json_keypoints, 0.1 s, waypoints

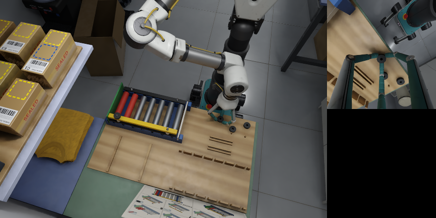R 383 -12 800, 0 0 -100, -38 93 0, 23, tips 0 -17 199, 15 9 199, -17 10 199. Base. Camera 921 -117 1765, -47 -14 -87, -26 96 -2
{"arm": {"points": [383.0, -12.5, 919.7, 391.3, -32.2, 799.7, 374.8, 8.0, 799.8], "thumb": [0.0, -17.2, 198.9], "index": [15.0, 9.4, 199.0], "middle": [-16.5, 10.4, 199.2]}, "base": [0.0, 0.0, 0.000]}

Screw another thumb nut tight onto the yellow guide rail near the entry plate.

{"arm": {"points": [382.8, -12.0, 926.8, 388.3, -25.1, 806.8, 377.8, 1.4, 806.8], "thumb": [0.0, -2.9, 194.0], "index": [-3.9, -2.5, 191.3], "middle": [2.5, -1.4, 191.4]}, "base": [0.0, 0.4, 0.000]}
